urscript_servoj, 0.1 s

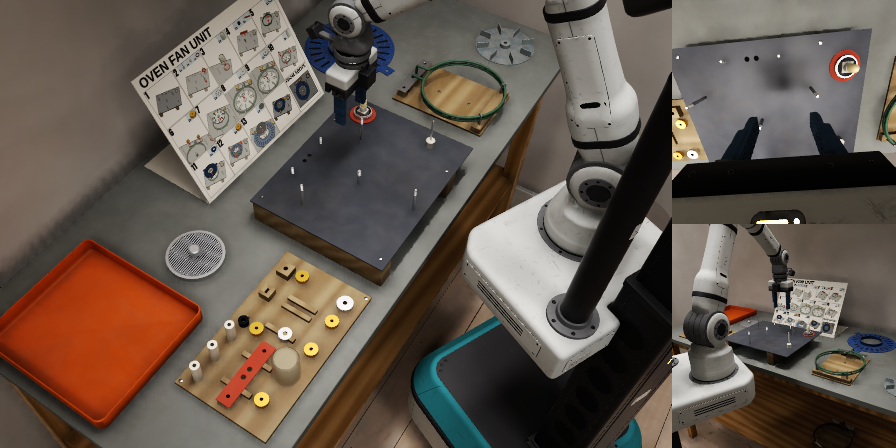R joints -32 20 108 -1 52 7, 475 257 203, 1 -1 -100, 43 -90 1, 62. Torso joints 493. Base. Camera -401 826 1170, 52 -32 -79, -52 -85 0
servoj([-0.5586, 0.3525, 1.8853, -0.0110, 0.9004, 0.1240])
rq_move(112)
set_torso([0.493])
set_base([0.000, 0.000, 0.0000])

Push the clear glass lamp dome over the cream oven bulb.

servoj([-0.6798, 0.3306, 1.9163, -0.0047, 0.8948, 0.2414])
set_base([0.000, 0.000, 0.0005])
